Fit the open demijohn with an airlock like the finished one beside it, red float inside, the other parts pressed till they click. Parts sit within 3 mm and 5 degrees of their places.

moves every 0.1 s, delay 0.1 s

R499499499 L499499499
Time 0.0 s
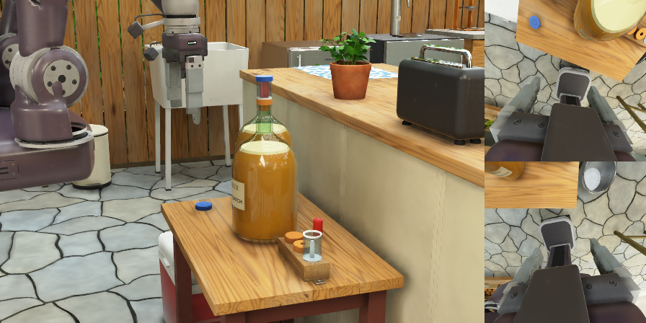C515 R476554555500600500545500411094e431456521 L467574637499600499546500411094e419471616

R499496500 L499496499
R499489500e500491500 L499489500e500491500
R499482499e500482500 L499482500e500482500
R499478499e500478500 L499477500e500478500
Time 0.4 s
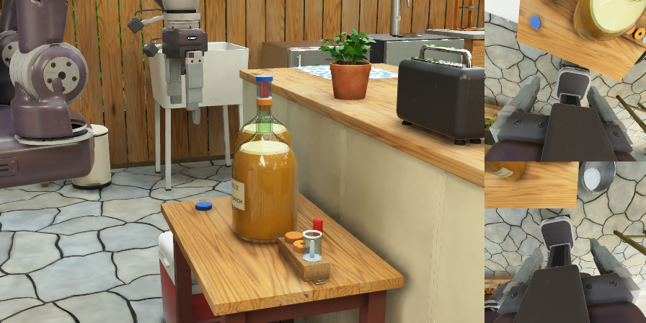C515 R476551556500600500545500411094e431454521 L467570637499600499546500411094e419469616

R499477500e500479500 L499477499e500479500
R499480500e501480501 L499481499e501480500
R499488499e502485502 L499488500e502486501
R499496499
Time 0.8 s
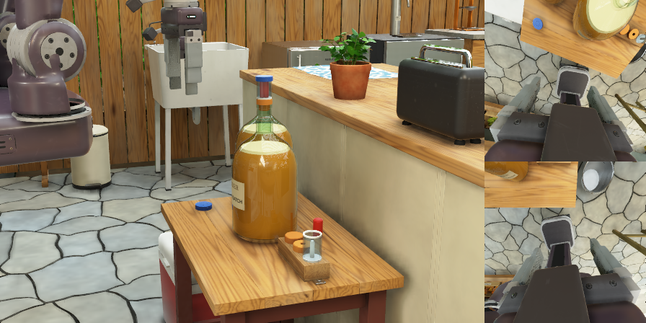C515 R476542556500600500545500411094e431445521 L467562637499600499546500411094e419460616

hold
L499499499
hold
hold
B502500503
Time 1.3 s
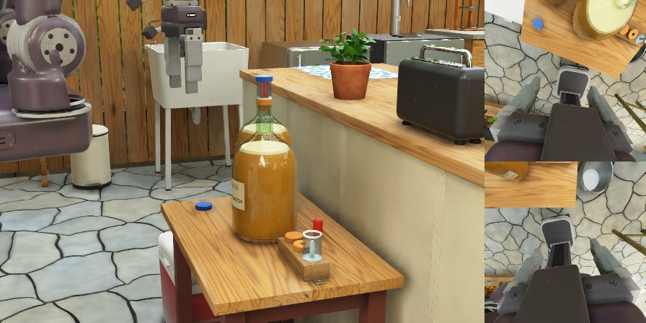C515 R476542555500600500545500411094e431443521 L467562637499600499546500411094e419458616

B508502512
B517505526
B526508540
B534510551
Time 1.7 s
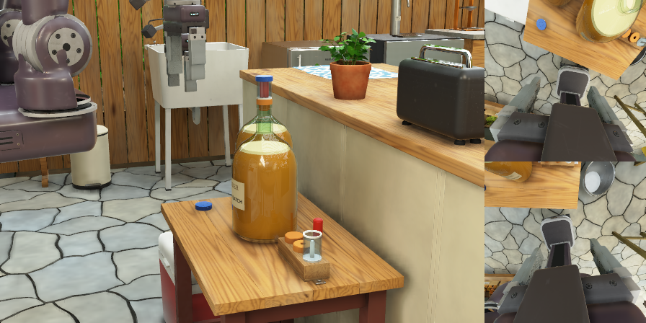C515 R477542560500600501549501413094e435443525 L465561642500600500550500413094e419458620

B540512561
B544514567
B546515571
B546515572
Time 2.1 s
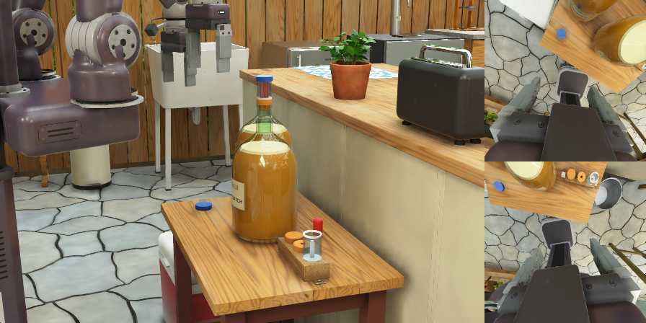C515 R488542595500600500566501425094e455443555 L459561672499600499567500425094e417458642

B544514569
B541513563
B536511555
B529509544
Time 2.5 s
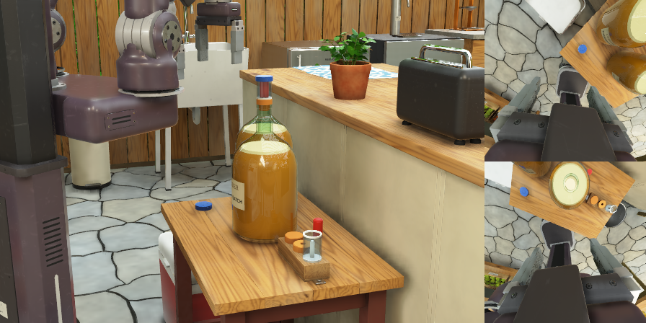C515 R490542626500600500579500438094e464443576 L448562696500600499579500439094e413458656

B521506532
B512503518
hold
hold
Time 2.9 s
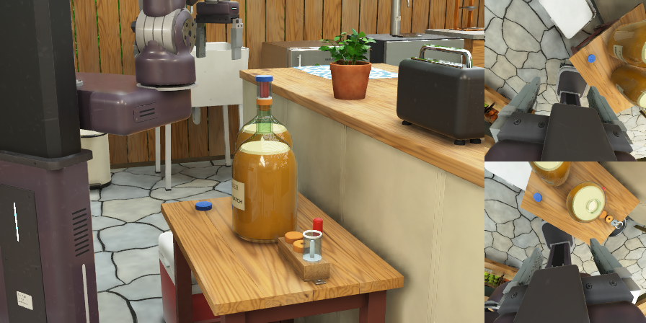C515 R489542644500600500585500447094e468443590 L439562709500600499585499448094e409458665

hold
hold
hold
hold
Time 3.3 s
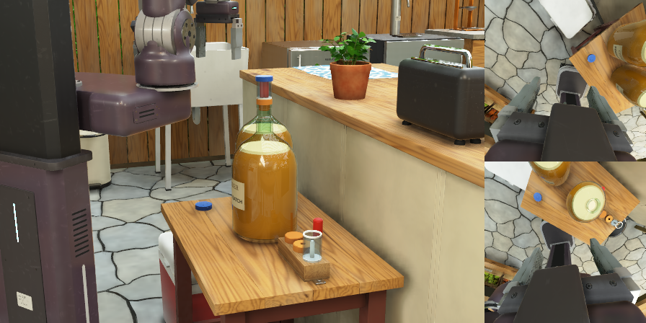C515 R489542642500600500585500447094e468443590 L440561708500600499585500447094e409458666

hold
hold
hold
hold
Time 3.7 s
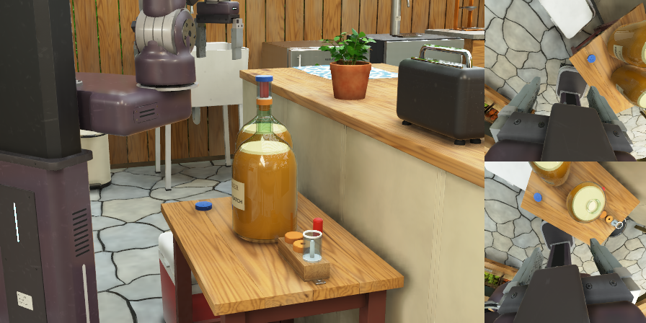C515 R489542643500600500585500447094e468443590 L440561709500600499585500447094e409458666

R503506496500498500474
R507513490500495500500
R513522483500492500500
R517531478500490500500
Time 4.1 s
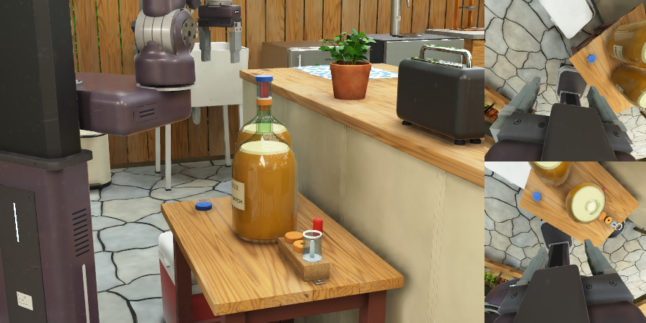C515 R491545641499600500586500450068e469444591 L440562709500600499585500447094e409458666

R520537475500490500500e516508514
R523540473500490499500
R523540472500489499500
R523540472500489499500
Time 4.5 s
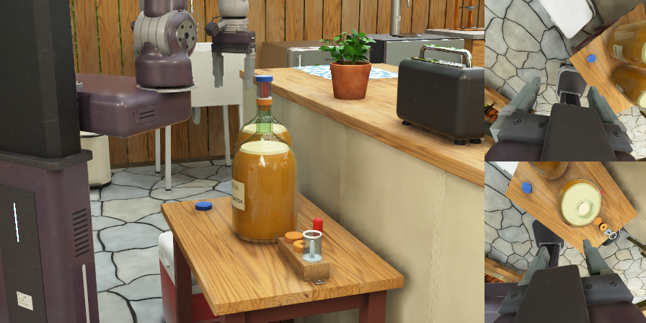C515 R500561631499600500593501463068e477447598 L440562709500600499585500447094e409459665

R523541472500489499500
R523541473500489499500
R523541472500489499500
R524541472500489499500
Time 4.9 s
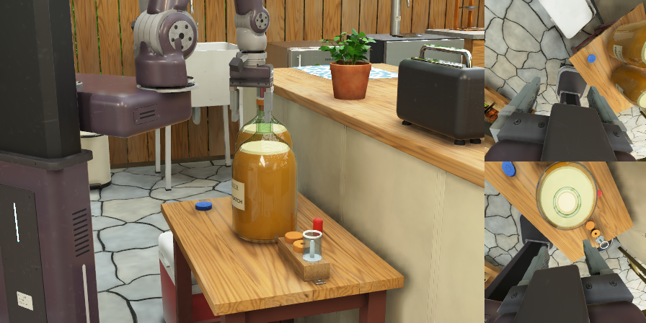C515 R512582618499600500598501482068e500459606 L440561709500600499585500447094e409459665

R524540472500490499500
R524540472500490499500
R523541473501489499500
R525539474501489499500
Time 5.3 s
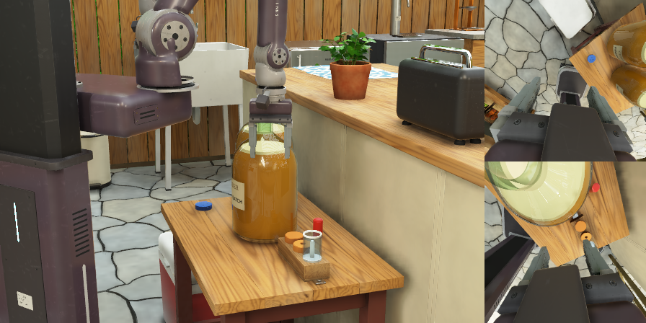C515 R521598607499600500600501495068e516471604 L440561709500600499585500447094e409459665

R525539473500490499500
R523539474500490499500
R520536478500489498500
R517532482499489498500
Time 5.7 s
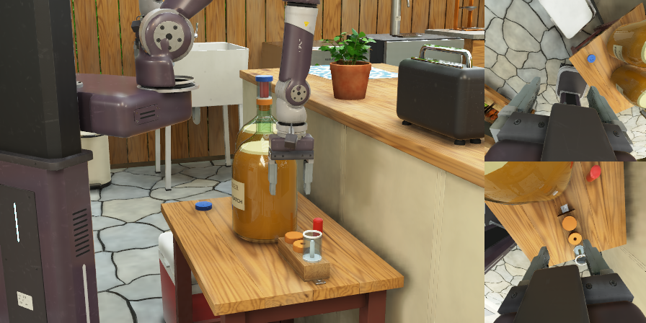C515 R532616595498600501599502511068e530489594 L440561709500600499585500447094e409459665

R511525488499492499500
R506518493500494499500
R502510497500497499500
R500504499
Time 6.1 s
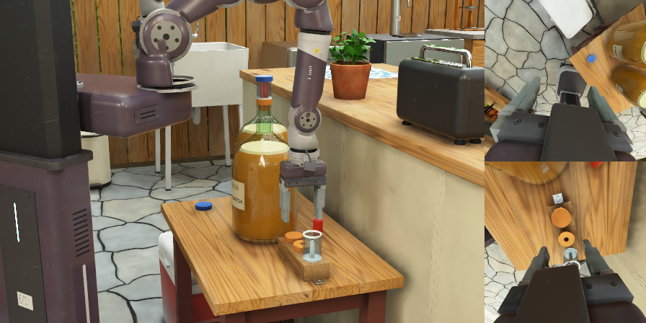C515 R537628589499600500597501525068e536501588 L440561709500600499585500447094e409459665

hold
hold
hold
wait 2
R499498500
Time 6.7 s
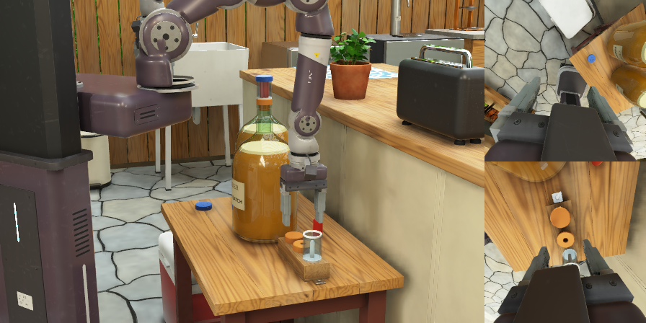C515 R537630589500600500597500525068e536502588 L440561709500600499585500447094e409459665

hold
hold
hold
R499508497
R500517496
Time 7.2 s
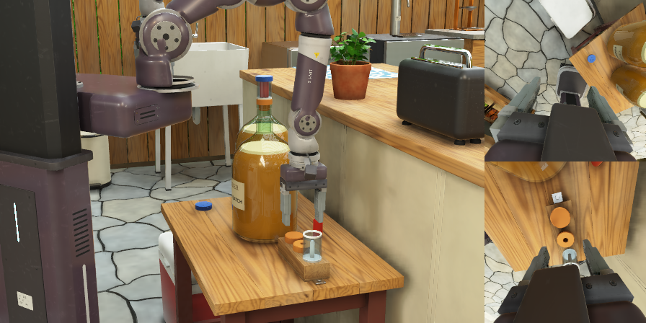C515 R537629589500600500597500525068e536502588 L440561709500600499585500447094e409459665

R500525497
R500528498
R499522499
R499514500
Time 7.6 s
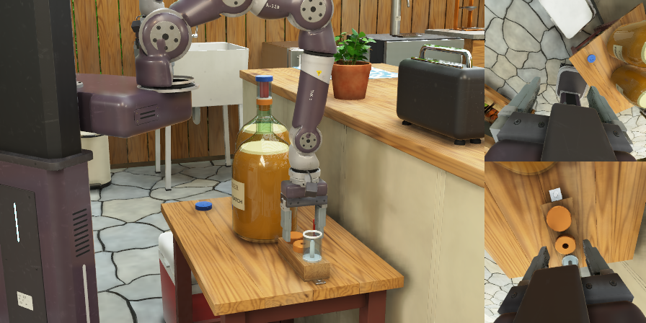C515 R538641587499600500597501525068e538515587 L440561709500600499585500447094e409459665

R499507500
hold
hold
R499499500500500500460
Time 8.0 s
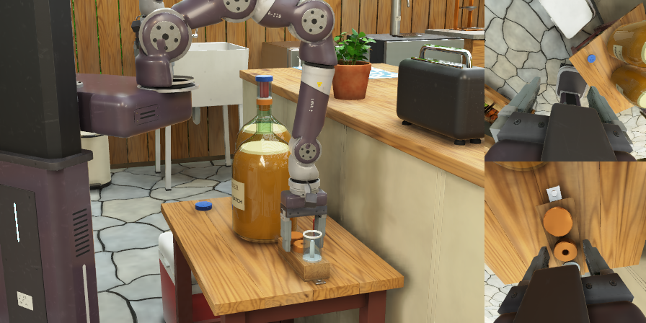C515 R538644587500600500597500525068e539517587 L440561709500600499585500447094e409459665

R499499500500500500460
R500499500500500500460
R499498499500500500490
R499498499500500500490
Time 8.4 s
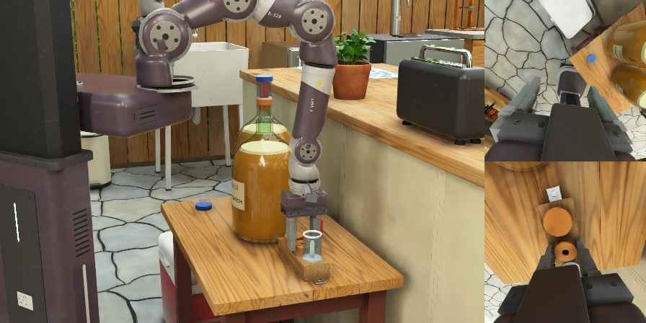C515 R538644587499600500597501525044e539517587 L440561709500600499585500447094e409459665

R499499500500500500490
hold
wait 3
R499492500
R499483500
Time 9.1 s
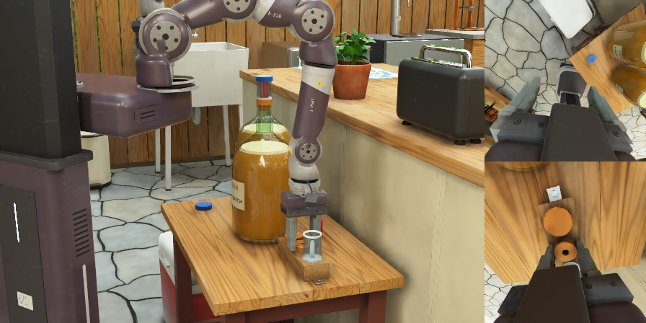C515 R538644587499600500597501525044e539517587 L440561709500600499585500447094e409459665

R499475501
R498469504
R496461509
R494454513
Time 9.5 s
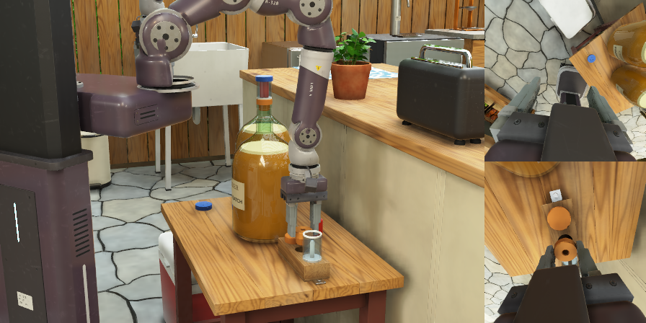C515 R537632589500600500597500525044e536502589 L440561709500600499585500447094e409459665

R493450515
R493448517
R493447517
R493448516
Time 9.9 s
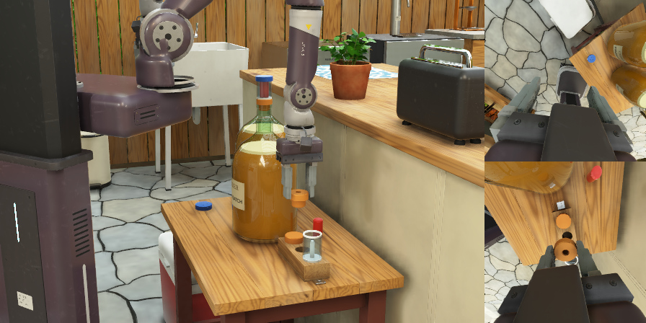C515 R535610596500600500597500525044e525480594 L440561709500600499585500447094e409459665

R494449517
R493448518
R491449520
R489451524
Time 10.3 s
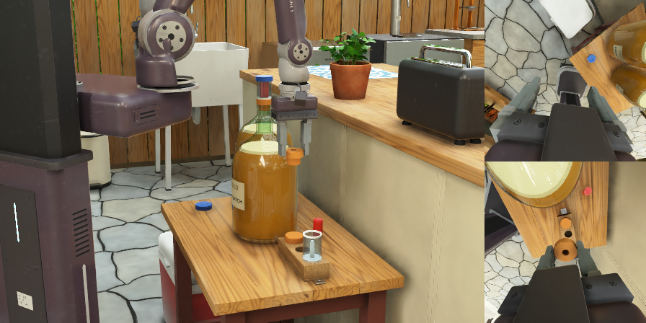C515 R532587604500600500597500525044e508462596 L440561709500600499585500447094e409459665

R487456530
R485461535
R482469540
R481476543
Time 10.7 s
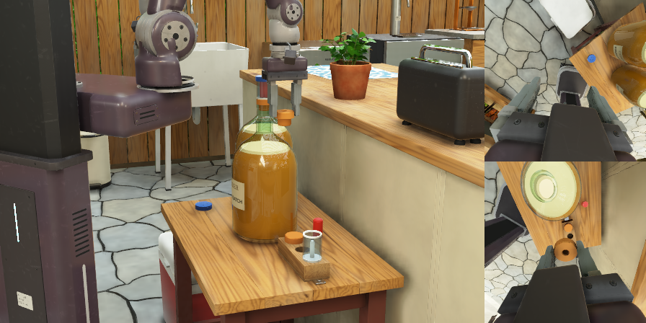C515 R526569618500600499597500525044e492453599 L440561709500600499585500447094e409459665

R482481541501500500500
R484485536
R488488528
R492490519
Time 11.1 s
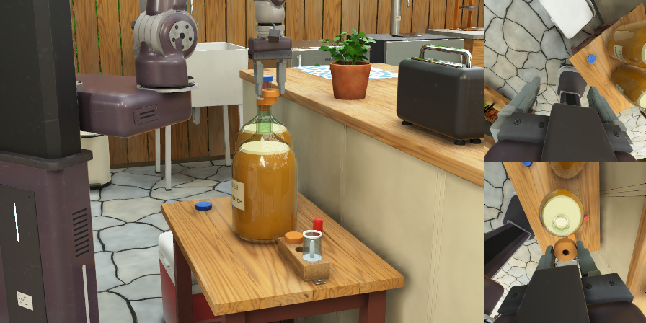C515 R520562633500600499597500525044e487451602 L440561709500600499585500447094e409459665

R496494510
R498497504
hold
hold
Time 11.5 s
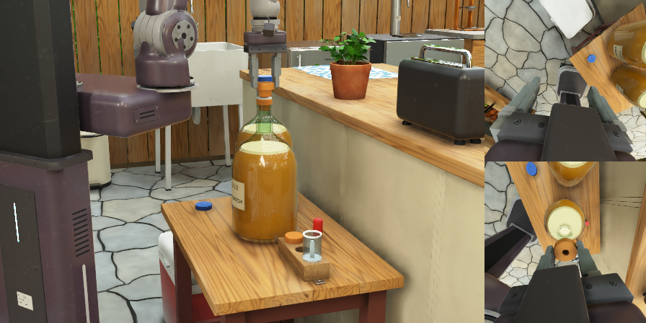C515 R517559639500600500597500525044e485451603 L440561709500600499585500447094e409459665

hold
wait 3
R499509499
R499520499
R499528499
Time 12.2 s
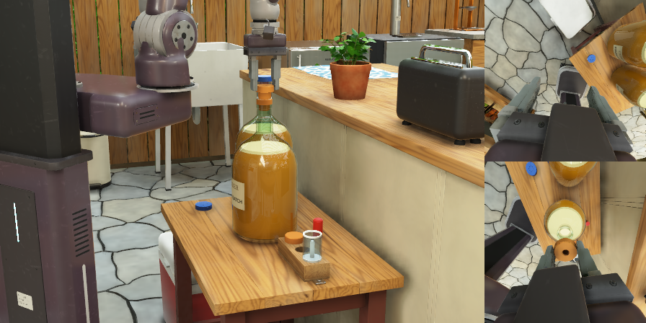C515 R517564639500600500597500525044e487453606 L440561709500600499585500447094e409459665

R499530499
R499523499
R499514499
R498511499
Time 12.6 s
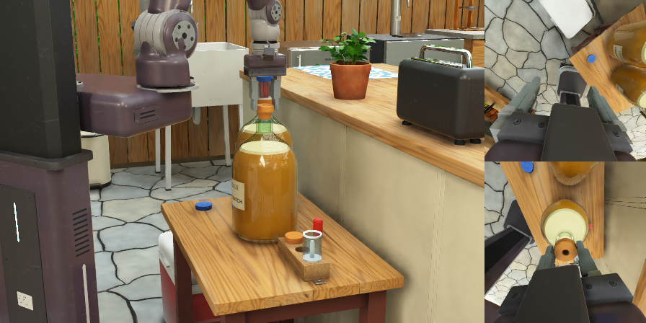C515 R517574639500600500597500525044e492457611 L440561709500600499585500447094e409459665

R498510499
R500509500
R500509500
R499509499
